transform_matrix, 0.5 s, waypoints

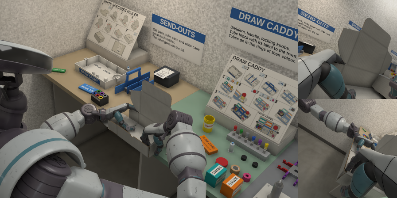R 693 -27 887, 0 1 -100, 5 100 1, 46, tips 22 27 153, 30 92 154, 6 95 155. L 785 161 882, 25 -89 -38, -89 -6 -45, 59, tips 24 -19 150, 30 -99 155, 6 -98 155. Base. Camera -224 -779 1963, 63 54 -56, 69 -72 7
right matrix: -0.999 0.051 0.000 0.693 0.051 0.999 0.010 -0.027 0.001 0.010 -1.000 0.887; gripper: 0.046; thumb: 0.022 0.027 0.153; index: 0.030 0.092 0.154; middle: 0.006 0.095 0.155
left matrix: -0.380 -0.891 0.251 0.785 -0.449 -0.059 -0.891 0.161 0.809 -0.451 -0.378 0.882; gripper: 0.059; thumb: 0.024 -0.019 0.150; index: 0.030 -0.099 0.155; middle: 0.006 -0.098 0.155
base: 0.000 0.000 0.000

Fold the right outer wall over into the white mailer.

right matrix: -1.000 0.012 -0.002 0.701 0.012 1.000 0.004 -0.027 0.003 0.004 -1.000 0.874; gripper: 0.035; thumb: 0.022 0.032 0.152; index: 0.030 0.086 0.154; middle: 0.006 0.090 0.154
left matrix: -0.400 -0.880 0.259 0.786 -0.465 -0.048 -0.884 0.160 0.790 -0.473 -0.390 0.871; gripper: 0.068; thumb: 0.004 -0.010 0.148; index: 0.031 -0.097 0.155; middle: 0.006 -0.098 0.154
